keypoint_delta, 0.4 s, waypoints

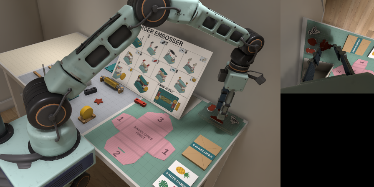R 357 549 661, -2 100 -1, -20 -1 -98, 51. Base. Camera 641, 5 60 80, 100 -8 0

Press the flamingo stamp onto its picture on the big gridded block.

R567508526516500485488500515 B500500500
